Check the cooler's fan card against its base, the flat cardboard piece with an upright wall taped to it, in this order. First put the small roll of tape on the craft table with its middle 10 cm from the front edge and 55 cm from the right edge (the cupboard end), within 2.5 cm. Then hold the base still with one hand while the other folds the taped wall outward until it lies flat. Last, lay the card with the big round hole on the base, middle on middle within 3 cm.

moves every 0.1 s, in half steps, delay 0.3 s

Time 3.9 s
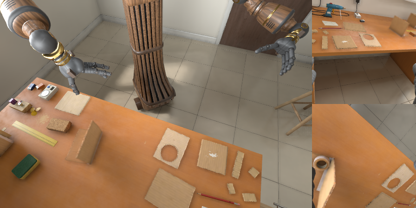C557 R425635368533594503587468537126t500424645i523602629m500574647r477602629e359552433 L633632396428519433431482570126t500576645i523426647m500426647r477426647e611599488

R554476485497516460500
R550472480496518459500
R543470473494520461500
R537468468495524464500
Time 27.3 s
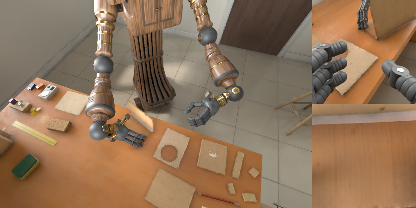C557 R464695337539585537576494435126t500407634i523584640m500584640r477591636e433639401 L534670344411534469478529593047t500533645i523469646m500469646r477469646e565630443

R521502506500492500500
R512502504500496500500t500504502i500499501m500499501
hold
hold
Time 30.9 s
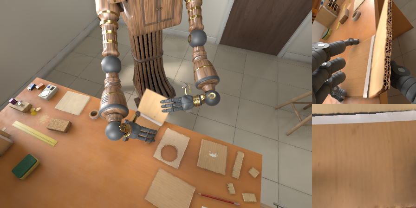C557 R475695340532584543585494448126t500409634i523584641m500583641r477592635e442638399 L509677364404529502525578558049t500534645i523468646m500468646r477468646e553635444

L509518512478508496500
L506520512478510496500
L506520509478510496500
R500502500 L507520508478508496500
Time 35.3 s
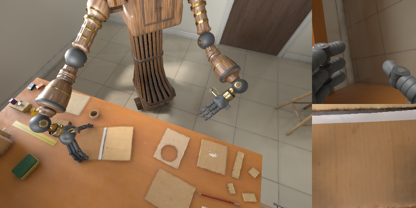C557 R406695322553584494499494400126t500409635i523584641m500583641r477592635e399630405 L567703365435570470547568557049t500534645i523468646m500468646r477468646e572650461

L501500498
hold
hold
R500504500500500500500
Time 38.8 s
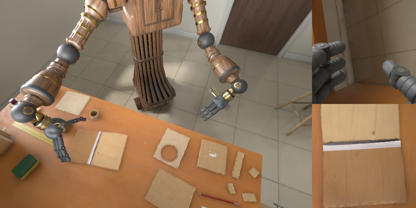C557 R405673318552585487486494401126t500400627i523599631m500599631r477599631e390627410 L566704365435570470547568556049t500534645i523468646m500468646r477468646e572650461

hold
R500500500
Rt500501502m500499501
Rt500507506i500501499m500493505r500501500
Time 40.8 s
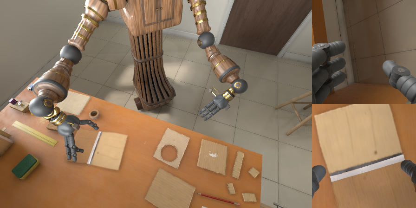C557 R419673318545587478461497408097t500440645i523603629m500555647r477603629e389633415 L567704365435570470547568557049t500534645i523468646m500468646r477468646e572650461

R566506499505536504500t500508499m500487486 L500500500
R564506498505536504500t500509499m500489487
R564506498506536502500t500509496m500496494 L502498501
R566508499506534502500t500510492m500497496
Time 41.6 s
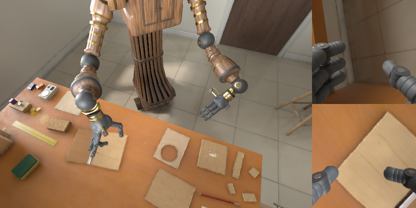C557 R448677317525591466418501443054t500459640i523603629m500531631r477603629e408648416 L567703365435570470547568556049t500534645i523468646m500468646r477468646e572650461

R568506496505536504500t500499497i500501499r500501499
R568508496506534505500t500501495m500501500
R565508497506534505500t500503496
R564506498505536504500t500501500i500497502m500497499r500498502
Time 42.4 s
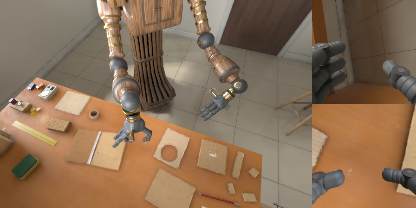C557 R476680317500594467400499496043t500467630i523601630m500528630r477602629e446652413 L567703365435570470547568557049t500534645i523468646m500468646r477468646e572650461

R560506497505536504500i500494505r500494505
R560506497505534504500t500500499i500504497m500504501r500504496
R554506498503530502500r500508493
R540502500502522501500 L499498502
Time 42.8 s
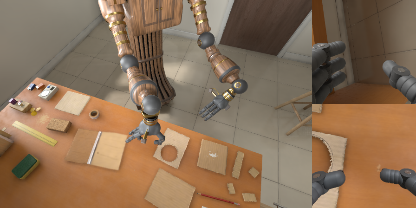C557 R489682316489596473403496524040t500469629i523598633m500526629r477597634e462646410 L567704365435570470547568556049t500534645i523468646m500468646r477468646e572650461

R527500500502514501500i500502498
R511502498502508501500 L497498498
hold
R497498500
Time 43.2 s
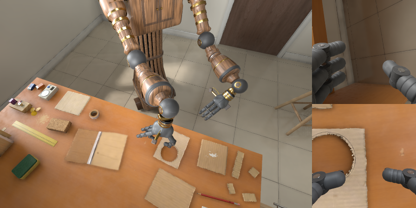C557 R500683316482596478410493543043t500469629i523602630m500530630r477601631e473636406 L567704365435570470547568557049t500534645i523468646m500468646r477468646e572650461

hold
R499502502
R500514503
R500524503
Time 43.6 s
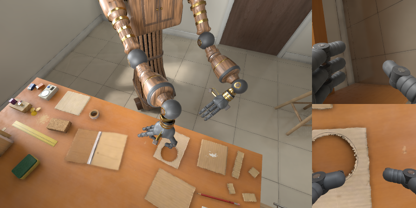C557 R501683316481596479411492545044t500469628i523602629m500530630r477602630e474634405 L567704365435570470547568556049t500534645i523468646m500468646r477468646e572650461

R502534504 L502500501
R498540506500502500500 L499498502
R499536504 L499496502
R502532501
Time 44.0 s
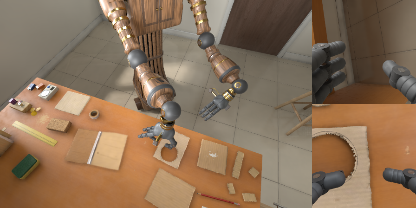C557 R501688316481596479411492545044t500469628i523602629m500530630r477602630e474635406 L567704365435570470547568556049t500534645i523468646m500468646r477468646e572650461

R504528501 L503502500
R503522500
L502498501
Rt500499501
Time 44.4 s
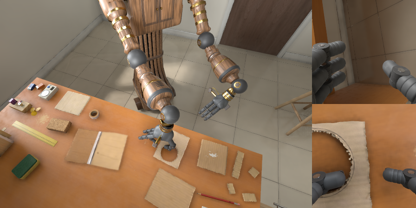C557 R500696317481596479411492546044t500469628i523602629m500530630r477602630e474635406 L566703365435570470547568556049t500534645i523468646m500468646r477468646e571650461

R499502502
Rt500505501m500496500r500501499
R497502500500500500500t500512501m500488500 L497500500
Rt500512501
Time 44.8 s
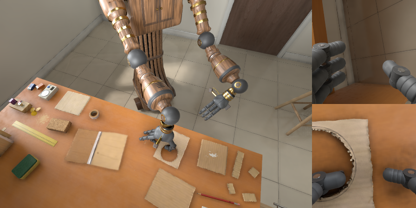C557 R501698317481596479411493545043t500469628i523602629m500530630r477602630e474634406 L567703365435570470547568556049t500534645i523468646m500468646r477468646e572650461

Rt500510500m500488500
Rt500507500m500495500
Rt500494500m500499500
Rt500496499i500498502m500496498r500500499
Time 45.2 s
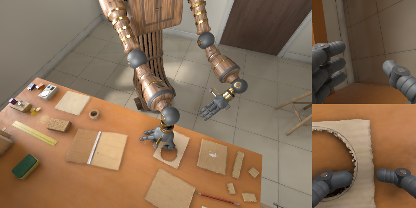C557 R501698317482596479411493545024t500478629i523602629m500520630r477601631e474635406 L567704365435570470547568556049t500534645i523468646m500468646r477468646e572650461

Rt500497498i500494505m500495497r500497502
Rr500496503 L499498502
R500502503t500502500i500494505m500495499r500497502 L500498500
R500502500t500504500i500494505m500495499r500498502 L500500497
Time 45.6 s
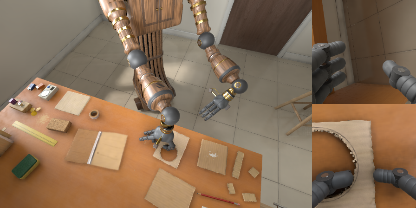C557 R501698317481596479411493545023t500477628i523602630m500518630r477599632e474635406 L567704365435570470547568557049t500534645i523468646m500468646r477468646e572650461

Ri500494505m500494498r500497502 L498500496
Rt500505499i500494504m500493498r500496503
R498502499r500495504
R500494500t500505498m500492497
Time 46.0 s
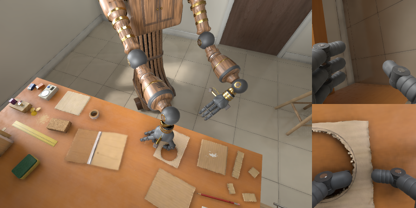C557 R501698317481596479411492545022t500477628i523595636m500516630r477595635e474635406 L567704365435570470547568556049t500534645i523468646m500468646r477468646e572650461

R501482498i500495503r500495503
R501462498t500506498i500494504r500496503
R502448501t500505498i500494503m500493497 L502498501
R500452503t500504498i500498501m500495498r500498501
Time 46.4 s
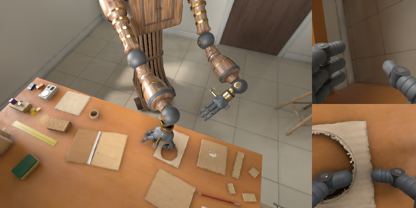C557 R500696317481596479411492546021t500477629i523589639m500516631r477592638e474635406 L567704365435570470547568556049t500534645i523468646m500468646r477468646e572650461

R499464502t500503499i500502498m500496499r500502498
R500482500r500504497 L500500500
R503494500i500504498m500496498r500502498 L500502500
R503500500i500504498r500499500
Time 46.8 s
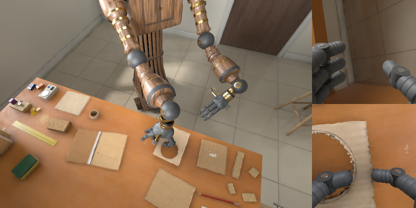C557 R500687317481596479411493546021t500477629i523584643m500516631r477588641e474635406 L566703365435570470547568556049t500534645i523468646m500468646r477468646e572650461

hold
hold
L500498500
hold
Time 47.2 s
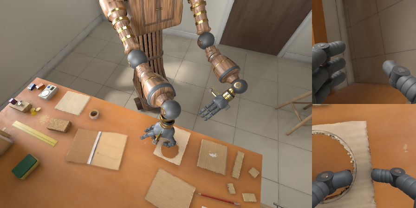C557 R501686317481596479411493545021t500477629i523589640m500516631r477590639e474635406 L567704365435570470547568557049t500534645i523468646m500468646r477468646e572650461

R487496500 L498500499
R473490500500498500500
R452486501500496500500
R427480500500496500500
R410480500500494500500
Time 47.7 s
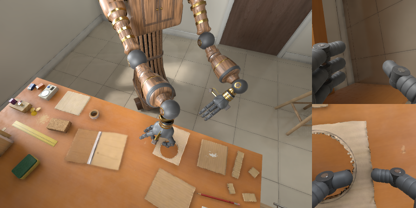C557 R499685317481596479411493545021t500477629i523589640m500516631r477589639e473636406 L567704365435570470547568557049t500534645i523468646m500468646r477468646e572650461

R403486499500492500500 L500498503
R399490501500494500500
R398494499500494500500
R397502497500492500500
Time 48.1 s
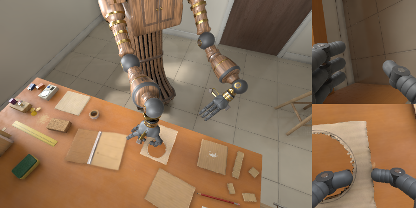C557 R482681316482596478409493541021t500477629i523589640m500516631r477589639e464642407 L567704365435570470547568557049t500534645i523468646m500468646r477468646e572650461

R397504497502492501500
R398500499502494501500
R400498500500494500500
R399500501500494500500
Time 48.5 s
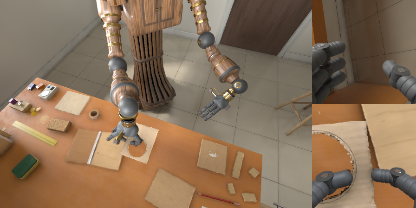C557 R459681316484596477407493536021t500477629i523589640m500516631r477589639e446648408 L567704365435570470547568557049t500534645i523468646m500468646r477468646e572650461

R397500500500492500500
R401500498500492500500
R400502500500494500500
R400500500500494500500
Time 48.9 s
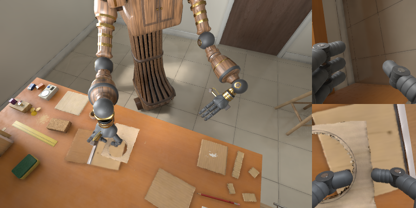C557 R437681316485596476405493531021t500477629i523589640m500516631r477589639e428648409 L567704365435570470547568556049t500534645i523468646m500468646r477468646e572650461

R400500500500492500500
R398500499500492500500
R397500500500494500500
R407508500498494499500
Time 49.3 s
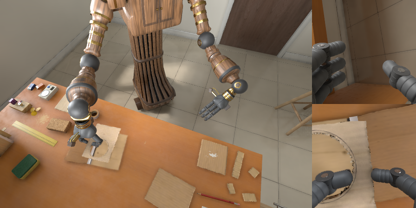C557 R414681315486596476404493526021t500477629i523589640m500516631r477589639e410644411 L567704365435570470547568556049t500534645i523468646m500468646r477468646e572650461

R424524501498494499500
R453540499 L502500501
R483550500
R498548499
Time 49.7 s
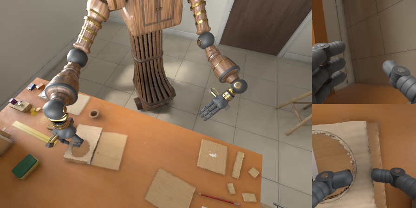C557 R392683315488596475402493521021t500477629i523589640m500516631r477589639e395638414 L566703365435570470547568556049t500534645i523468646m500468646r477468646e572650461

R500536500
R502522501
R500508503
R498500503
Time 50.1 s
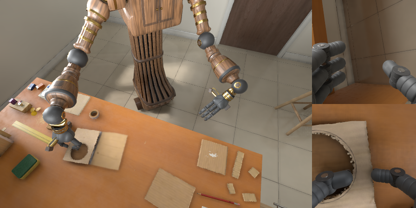C557 R388694314488596475402493520021t500477629i523589640m500516631r477589639e395639415 L567704365435570470547568557049t500534645i523468646m500468646r477468646e572650461

hold
L500498500
R500498500
hold
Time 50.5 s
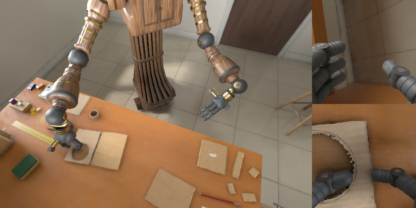C557 R388695315488596475402493520021t500477629i523589640m500516631r477589639e396639415 L567704365435570470547568556049t500534645i523468646m500468646r477468646e572650461

hold
hold
R499496502 L500498503
hold
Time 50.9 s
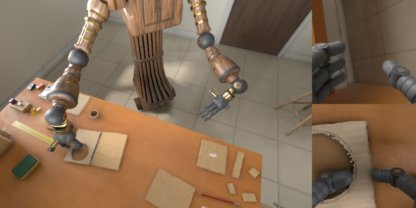C557 R388696314488596475402493520021t500477629i523589640m500516631r477589639e396639415 L567704365435570470547568557049t500534645i523468646m500468646r477468646e572650461

L500500497
Rt500502499i500501499m500497499r500501500
R499498502t500501500i500501500m500499500r500501500 L498498499
Rt500499500i500500501m500501500r500499500
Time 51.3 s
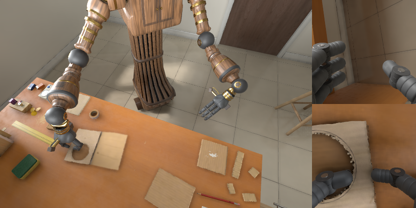C557 R389695314488596474402493520021t500477629i523589640m500516631r477589639e396639415 L567704365435570470547568557049t500534645i523468646m500468646r477468646e572650461

Rt500497500m500502500r500499500
Rt500496500m500504500
R503500500500498500500t500491501i500505496m500511500r500506496
Rt500494500i500509493r500509494
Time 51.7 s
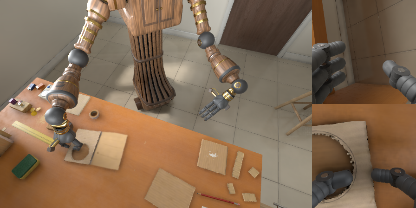C557 R388695314488596474402493520022t500477629i523590639m500516631r477589639e396639415 L567703365435570470547568556049t500534645i523468646m500468646r477468646e572650461

Rt500496500i500511492r500510493
Rt500499499i500509493r500507494
R499498502r500505496 L500498503
Ri500502498r500504497
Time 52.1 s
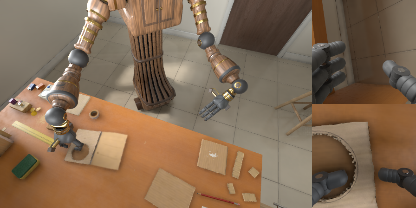C557 R389695314488596474402493519038t500471629i523595636m500526631r477595635e396639415 L567704365435570470547568556049t500534645i523468646m500468646r477468646e572650461

hold
R504496498i500501499
R503486500i500503497
R502472501t500497500m500504499
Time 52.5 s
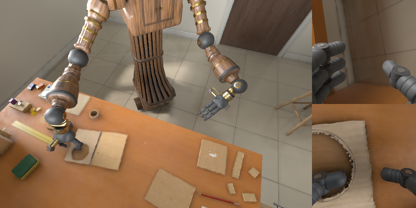C557 R388695315488596474402493519040t500470628i523601631m500528631r477603629e395639415 L566703365435570470547568556049t500534645i523468646m500468646r477468646e572650461

R501454506t500493506m500512510
R503440510t500486514m500515514
R504428518t500483515
R506420522m500509507
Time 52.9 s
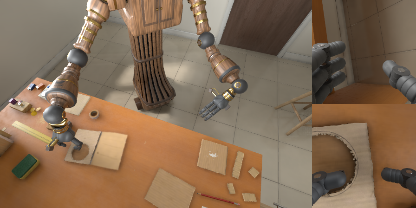C557 R389691314488596474402493519043t500469629i523600631m500529631r477603629e395639415 L567704365435570470547568557049t500534645i523468646m500468646r477468646e572650461

R507424520t500493505
R510434517
R506452515 L500498503
R503468510 L500498500
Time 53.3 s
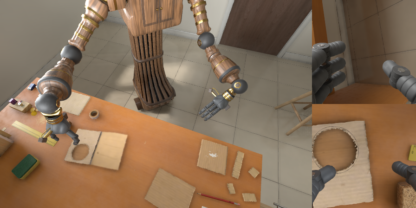C557 R390675318488596474402493519076t500452644i523600631m500546646r477603629e388635417 L567704365435570470547568556049t500534645i523468646m500468646r477468646e572650461

R499486504 L498500496
hold
hold
R500498500
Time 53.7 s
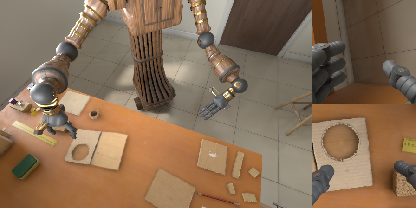C557 R392665321488596474402493519079t500451645i523600631m500547647r477603629e384631418 L567703365435570470547568556049t500534645i523468646m500468646r477468646e572650461

hold
hold
hold
R502498501 L500498503
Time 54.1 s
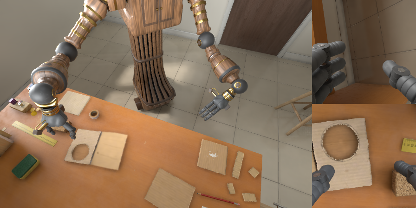C557 R391665321488596474402493519079t500451645i523600631m500547647r477603629e384630417 L567703365435570470547568556049t500534645i523468646m500468646r477468646e572650461

hold
hold
hold
L502498501
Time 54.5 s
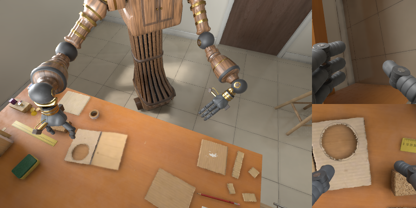C557 R391665321488596474402493519079t500451645i523600631m500547647r477603629e384630418 L566703365435570470547568556049t500534645i523468646m500468646r477468646e571650461

hold
hold
hold
hold
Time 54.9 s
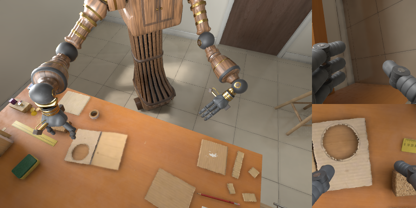C557 R391665321488596474402493519079t500451645i523600631m500547647r477603629e384631417 L567703365435570470547568557049t500534645i523468646m500468646r477468646e572650461

hold
hold
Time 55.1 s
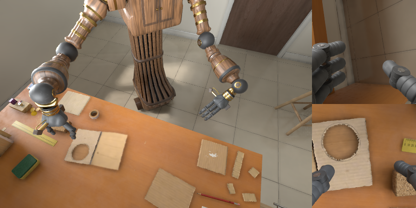C557 R392665321488596474402493519079t500451645i523600631m500547647r477603629e384631417 L567703365435570470547568557049t500534645i523468646m500468646r477468646e572650461

hold
R499500502
hold
hold
hold
hold
hold
hold
hold
hold
hold
hold
hold
R500498500 L500500500
R498500499 L500502497
L500500497
hold
hold
hold
hold
hold
hold
hold
hold
hold
hold
hold
hold
hold
hold
hold
hold
R500498503
L500498503
L502500501
hold
L502500501
hold
hold
hold
hold
hold
L497498500
hold
R500498500
hold
hold
hold
hold
L499498502
L500498500
L500500497
hold
hold
hold
hold
hold
hold
hold
hold
R502498501
L500498503
R503500500 L502500501
L503500500
hold
R502498501
hold
hold
hold
R496498502
hold
hold
R502500501
R500498503
L500498500
R497500500 L500500497
hold
L498498499
R499498502
hold
hold
hold
R503498500
L503500502
R504500498
L500500500
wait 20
R498498503
R496500502
L498500499
hold
hold
L502498501
hold
L502500501
hold
hold
hold
hold
hold
hold
hold
hold
hold
hold
hold
hold
R500498500
hold
R502498501 L500498500
R504500498 L503500500
hold
hold
hold
R499498502
hold
R499500502
done
